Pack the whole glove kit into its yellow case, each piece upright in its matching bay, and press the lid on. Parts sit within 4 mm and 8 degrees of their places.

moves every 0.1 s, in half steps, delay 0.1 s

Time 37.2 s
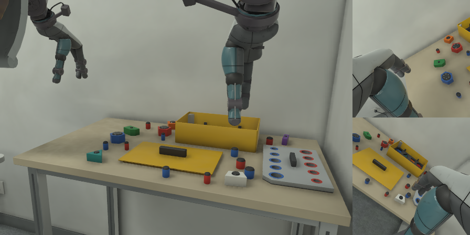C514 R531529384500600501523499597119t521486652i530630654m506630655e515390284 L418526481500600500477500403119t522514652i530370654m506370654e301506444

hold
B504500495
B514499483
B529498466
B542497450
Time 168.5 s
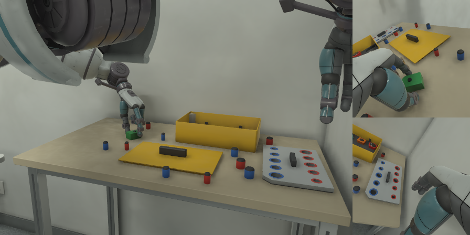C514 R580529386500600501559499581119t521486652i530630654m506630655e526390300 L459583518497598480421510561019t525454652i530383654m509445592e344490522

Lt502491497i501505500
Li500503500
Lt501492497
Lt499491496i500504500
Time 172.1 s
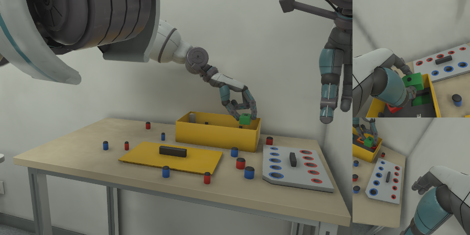C514 R580529386500600501559499581119t521486652i530630654m506630655e526390300 L557561494516596477403519513002t525438648i530387655m509445592e421469525

hold
L502510498500496498500
L502522498498492500500
L502540496498492500500
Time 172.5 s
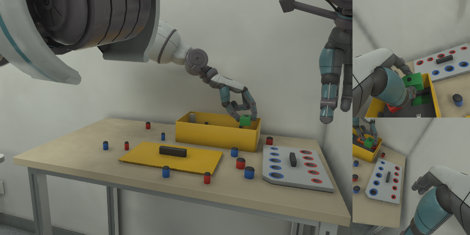C514 R580529386500600501559499581119t521486652i530630654m506630655e526390300 L558563494517596477403520511002t525438648i530387655m509445592e421469524

L502550498498494500500e525506494
L500554498e522516496
L500544500e514524499
L500534500e508524501
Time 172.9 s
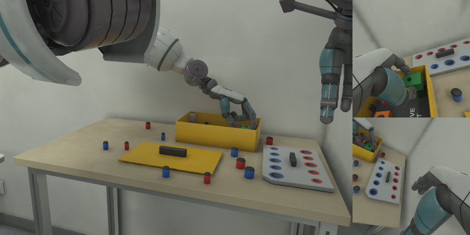C514 R580529386500600501559499581119t521486652i530630654m506630655e526390300 L558573493518596477402520508002t525438648i530387655m509445592e426470523

L500524500e506518500
L500520498e504514500
L500518500e504514500
L500510500e502508500
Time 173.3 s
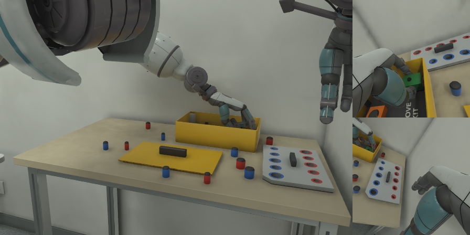C514 R580529386500600501559499581119t521486652i530630654m506630655e526390300 L558578493518596477402520508002t525438648i530387655m509445592e427475524

Le496506502
hold
hold
Lt497512504i500498500
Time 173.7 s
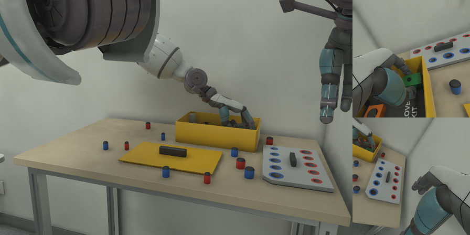C514 R580529386500600501559499581119t521486652i530630654m506630655e526390300 L558579493518596477402520508002t525438648i530387655m509445592e427476524

hold
Lt497512504i500497500
Lt498512504
Lt498512503i500498500
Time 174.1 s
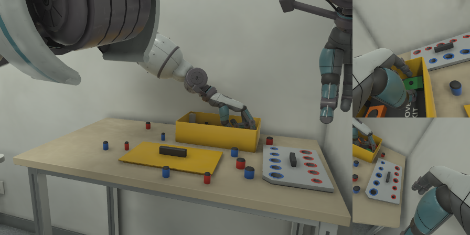C514 R580529386500600501559499581119t521486652i530630654m506630655e526390300 L558579493518596477402520508010t523446651i530385655m509445592e427476524

Lt498512503i500497500
Lt498512503i500496500
Li500495499
Lt498510503i500493499
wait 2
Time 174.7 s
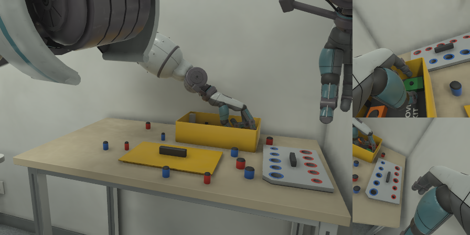C514 R579529386500600501559499581119t521486652i530630654m506630655e526390300 L558578493518596477402520508015t523450652i530384655m509445592e426475524

L500500500i501496499
L500488500i501495499
L500472500t499506501i502494498
L500456498t500501500i501493498
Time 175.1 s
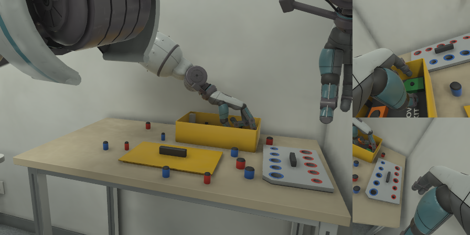C514 R580529386500600501559499581119t521486652i530630654m506630655e526390300 L558577493518596477402520508022t521456654i530383655m509445592e426474524

L502442498i501492498
L502438498i500492499
L502448498i499495500
L502466498i499500501
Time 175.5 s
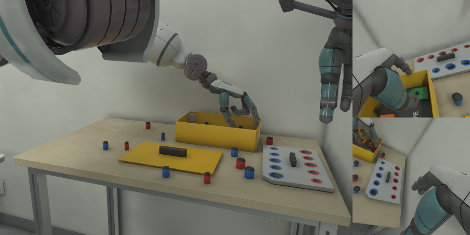C514 R579529386500600501559499581119t521486652i530630654m506630655e526390300 L558567493518596477402520508025t521457654i531378654m509445592e424467523

L500484500i499505501
hold
hold
hold
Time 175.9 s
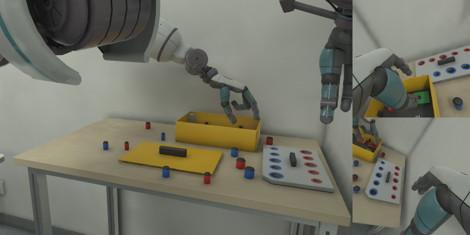C514 R580529386500600501559499581119t521486652i530630654m506630655e526390300 L558562493518596477402520508024t521457654i530380655m509445592e423465523

L500498502502504504500
L499494508503508510500
L499492514507516517500
L499492520508520521500e523508494
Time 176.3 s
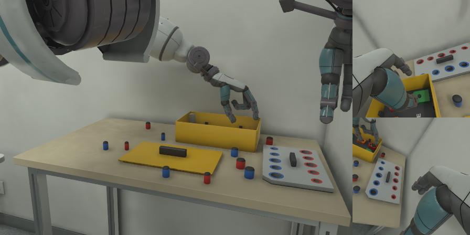C514 R580529386500600501559499581119t521486652i530630654m506630655e526390300 L558561494512597478402515512024t521457654i530381655m509445592e423465523

L499496520510524523500e535506491
L499500520510526525500e543504485
L497510520512524525500e546506481
L499522518512522521500e545510483
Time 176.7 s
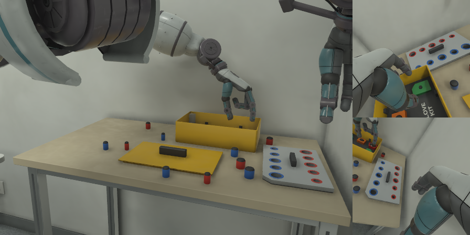C514 R580529386500600501559499581119t521486652i530630654m506630655e526390300 L556561499493599484404498529024t521457654i530380655m509445592e429467522

L499536514511516515500e543514485
L497546508507512511500e535518489
L500542504504506506500
L498534502
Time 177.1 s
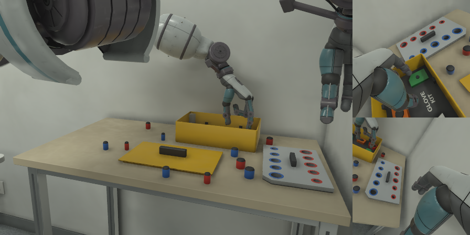C514 R580529386500600501559499581119t521486652i530630654m506630655e526390300 L555569502481598492409486539024t521457654i530380655m509445592e438470519

L502522502
L502520500
L502520498
L502520500i500501500
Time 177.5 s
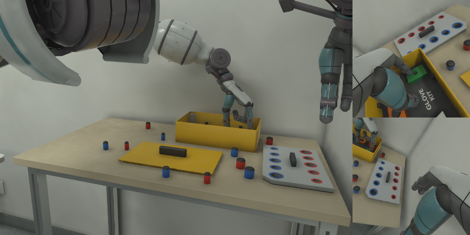C514 R580529386500600501559499581119t521486652i530630654m506630655e526390300 L556573502481598492409486539024t521457654i530380654m509445592e439474519

L502516500i501502500
L500512500
L498500500i500501501
L496486498
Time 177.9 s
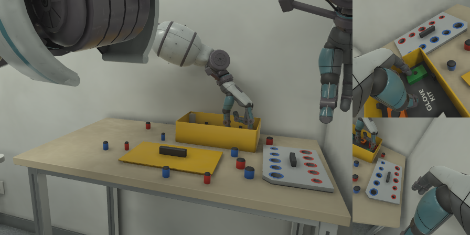C514 R579529386500600501559499581119t521486652i530630654m506630655e526390300 L556574502483598492409487539024t521457654i530381654m509445592e439476519

L483482483i499503501e492468499
L470486470i499500500e482462503
L463494463e480468504
L464500469i500498499e477480506
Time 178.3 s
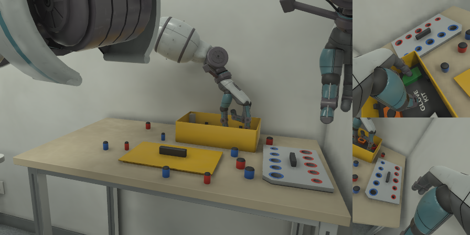C514 R580529386500600501559499581119t521486652i530630654m506630655e526390300 L552572498481598493409485539023t521457654i529382655m509445592e437471519

L479506482e490490503
L492520493
L502522498
L504518500
